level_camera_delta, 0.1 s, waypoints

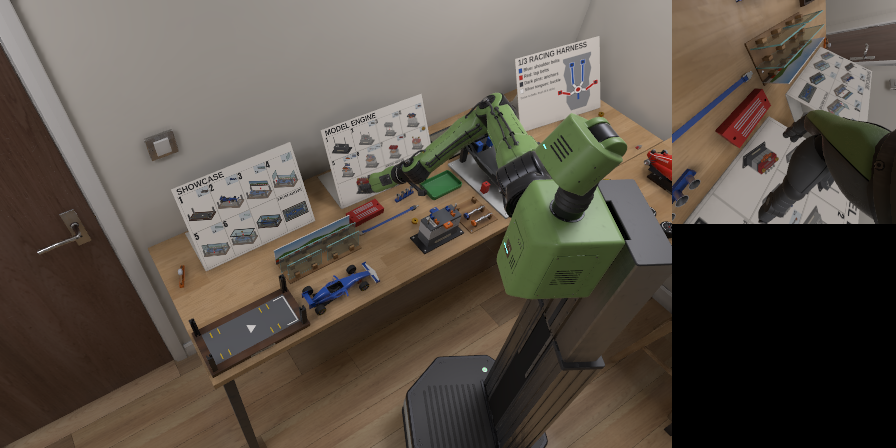R 143 1307 1277, -5 64 77, -92 27 -28, 96, tips 16 -13 123, 24 104 125, 6 106 125, -10 40 66. Base. Camera 1447, 0 77 64, 100 0 0

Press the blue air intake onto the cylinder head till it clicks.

R501501501500500500476t499500500i492502499m500437454r500500500 B500500499
